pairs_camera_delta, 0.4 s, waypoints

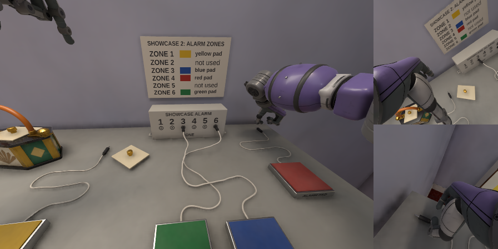R 350 1 561, -1 76 65, 100 -3 5, 11, tips 18 29 106, 18 66 107, 7 44 74, -10 40 66. L -229 -146 193, 0 90 45, 5 44 -89, 71, tips 15 12 123, 15 -104 124, 6 -43 75, -10 -40 66. Base. Head -3 26. Camera 295, 0 -90 -45

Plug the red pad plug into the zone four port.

R: position x=-2 y=+39 z=+37 rotation rx=+0.4 ry=-0.7 rz=+0.2 grip=-1 thumb thumb_x=+0 thumb_y=+0 thumb_z=+0 index index_x=+0 index_y=+0 index_z=+0 middle middle_x=+0 middle_y=+0 middle_z=-1 ring ring_x=+0 ring_y=+0 ring_z=+0 | L: position x=+0 y=+0 z=+0 grip=+1 thumb thumb_x=+0 thumb_y=+0 thumb_z=+0 index index_x=+0 index_y=-2 index_z=+0 middle middle_x=+0 middle_y=+0 middle_z=+0 ring ring_x=+0 ring_y=+0 ring_z=+0
